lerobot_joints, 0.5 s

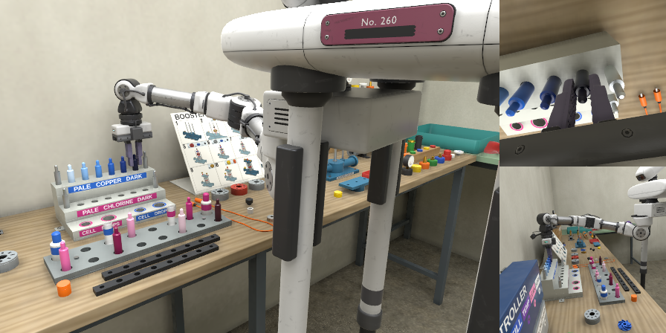R joints 34 102 -84 72 -80 99 -134, 844 29 986, -1 0 -100, -11 -99 0, 17. Torso joints 588. Base. Camera -190 576 1292, 67 -69 -28, -72 -69 0
{"j1.pos": 34.3, "j2.pos": 102.0, "j3.pos": -84.1, "j4.pos": 72.2, "j5.pos": -79.7, "j6.pos": 99.4, "j7.pos": -134.1, "grip.pos": 15, "t1.pos": 587.7, "forward.pos": 0.0, "left.pos": 0.0, "turn_left.pos": 0.0}

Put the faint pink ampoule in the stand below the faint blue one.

{"j1.pos": 34.1, "j2.pos": 103.6, "j3.pos": -83.0, "j4.pos": 71.3, "j5.pos": -78.6, "j6.pos": 101.0, "j7.pos": -134.3, "grip.pos": 29, "t1.pos": 587.8, "forward.pos": -0.2, "left.pos": 0.1, "turn_left.pos": 0.0}
